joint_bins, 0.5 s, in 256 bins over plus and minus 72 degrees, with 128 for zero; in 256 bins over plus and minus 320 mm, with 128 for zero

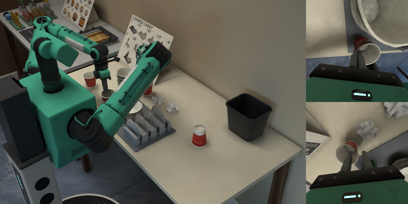R joints 117 -6 -127 76 -49 56 93, 613 125 100, 6 11 -99, -50 -86 -12, 31. L joints 114 56 -109 135 105 -76 61, 395 197 129, -4 -12 -99, -25 -96 13, 2. Torso joints 534. Camera -394 -1207 1191, 50 64 -59, 77 -64 -5

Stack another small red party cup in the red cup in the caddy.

126 127 127 127 127 127 128 7 125 128 126 128 124 130 129 31 128
